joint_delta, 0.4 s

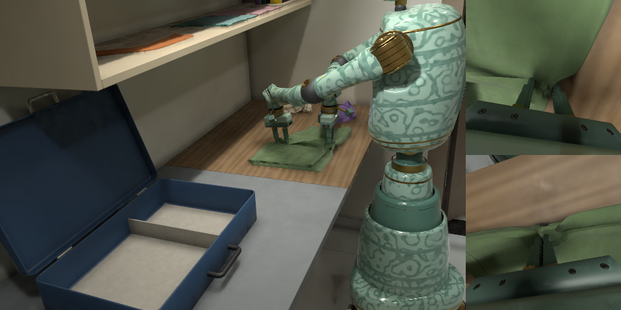R joints 66 14 -98 109 90 -105 134, 305 -1 44, -1 0 -100, 4 100 0, 4. L joints 65 -10 -68 35 88 -102 -24, 516 -13 17, -14 -1 -99, 98 -13 -14, 33. Torso joints 347. Base. Camera -102 1703 748, 41 -82 -39, -91 -41 -9

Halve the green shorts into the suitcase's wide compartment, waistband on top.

R500500500500501500500496 L479532495575504479545481 B500500500
